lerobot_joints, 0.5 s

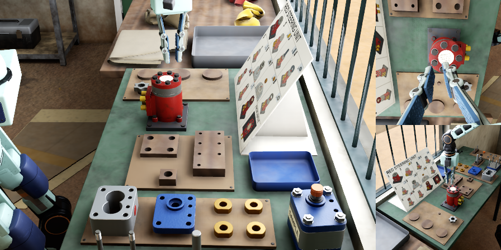R joints -23 27 -21 103 12 53 84, 506 57 1014, -1 1 -100, -100 -4 1, 19. Torso joints 401. Base. Camera 314 -1095 1527, 16 83 -53, 98 -21 -2
{"j1.pos": -22.8, "j2.pos": 26.9, "j3.pos": -20.6, "j4.pos": 102.9, "j5.pos": 12.3, "j6.pos": 52.8, "j7.pos": 84.3, "grip.pos": 14, "t1.pos": 400.5, "forward.pos": 0.0, "left.pos": 0.0, "turn_left.pos": 0.0}

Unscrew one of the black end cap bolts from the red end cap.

{"j1.pos": -22.5, "j2.pos": 27.8, "j3.pos": -20.3, "j4.pos": 103.3, "j5.pos": 12.7, "j6.pos": 51.2, "j7.pos": 83.7, "grip.pos": 14, "t1.pos": 400.4, "forward.pos": -0.1, "left.pos": 0.1, "turn_left.pos": 0.0}
